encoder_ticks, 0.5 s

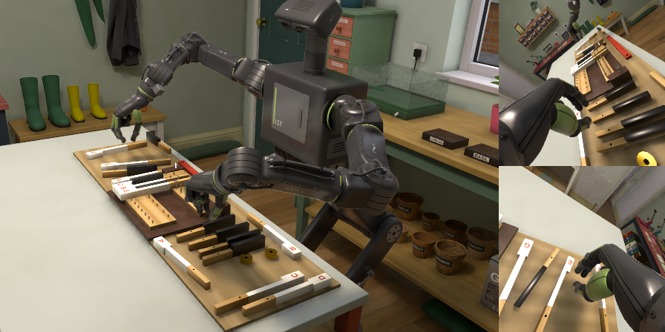R joints 126 72 -125 122 64 -67 74, 468 -306 107, 3 3 -100, 95 -30 2, 14, tips 15 33 124, 24 62 125, 7 62 126, -10 40 66, -21 39 59. L joints 76 53 -61 78 121 -82 -60, 507 254 119, 0 -23 -97, -8 97 -23, 19, tips 15 -30 124, 24 -64 126, 6 -64 126, -10 -40 66, -21 -39 60. Torso joints 350. Base. Camera 1024 1142 675, -53 -75 -40, -83 56 4
3487,2866,623,3432,2774,1286,2886,14,15,33,124,24,62,125,7,62,126,-10,40,66,-21,39,59,2911,2650,1357,2941,3428,1113,1360,19,15,-30,124,24,-64,126,6,-64,126,-10,-40,66,-21,-39,60,350,0,0,2048

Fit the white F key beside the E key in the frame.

3426,2816,666,3312,2780,1016,3230,14,15,32,124,24,62,125,7,62,126,-10,40,66,-21,39,59,2911,2651,1357,2942,3428,1113,1360,18,15,-30,124,24,-65,126,6,-64,125,-10,-40,66,-21,-39,60,350,0,0,2048
